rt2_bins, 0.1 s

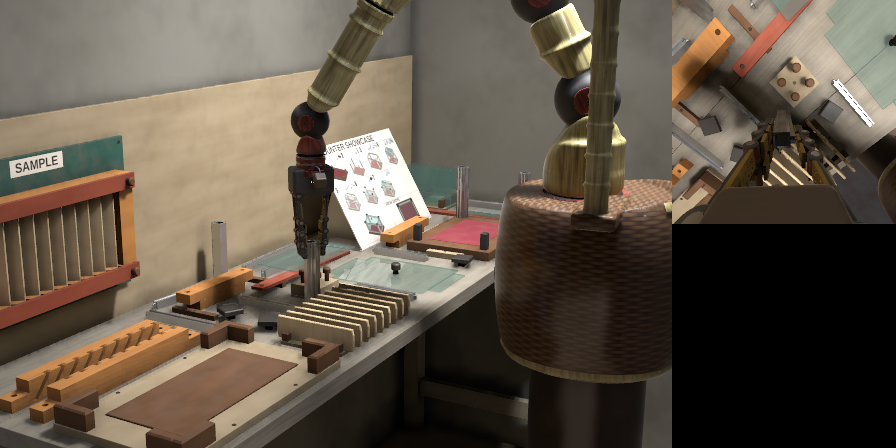R 589 121 988, 0 -1 -100, -74 -67 0, 30. Base. Camera -314 1939 1556, 41 -88 -25, -91 -42 -1

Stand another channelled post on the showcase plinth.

0 128 127 133 128 128 128 254 128 128 128
